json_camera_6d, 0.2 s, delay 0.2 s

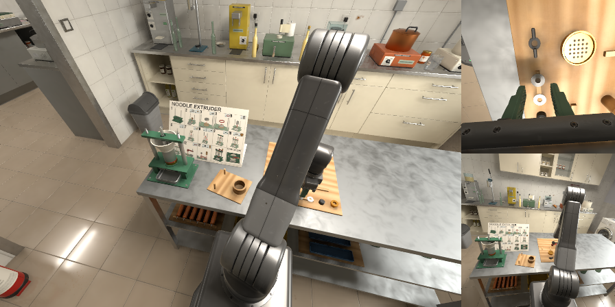R 315 161 816, 0 70 71, 25 -69 68, 38. Base. Head 13 45. Camera 762, 0 -71 -71
{"arm": {"position": [0.315, 0.161, 0.816], "rotation": [-0.967, -0.182, 0.179, 0.255, -0.686, 0.681], "gripper": 0.038}, "base": [0.000, 0.000, 0.000], "head": [0.232, 0.785]}

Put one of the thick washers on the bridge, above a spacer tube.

{"arm": {"position": [0.315, 0.190, 0.846], "rotation": [-0.967, -0.182, 0.178, 0.255, -0.685, 0.682], "gripper": 0.038}, "base": [0.000, 0.000, 0.000], "head": [0.231, 0.785]}
